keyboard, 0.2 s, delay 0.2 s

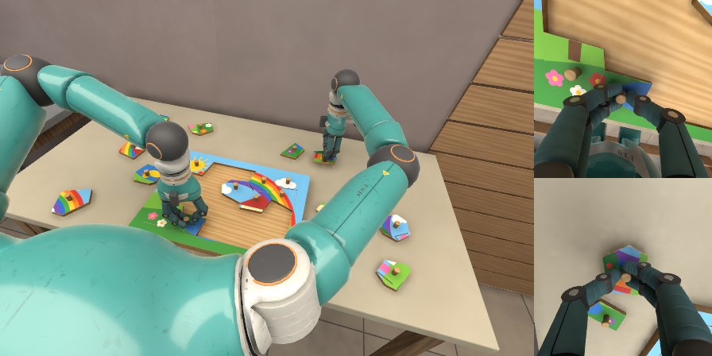R 228 531 668, 1 100 0, 8 0 -100, 3, tips 0 -11 145, 12 8 147, -12 10 146. L -164 527 377, -1 100 0, 100 1 -2, 3, tips 0 11 145, 12 -9 146, -12 -7 147. Base. Camera 1325, 4 70 71, 100 -6 0

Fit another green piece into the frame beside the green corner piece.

R> a18 r16 s8 e1 x2 L> r4 z16 thumb 0 7 0 index 0 -7 0 middle 0 -9 0
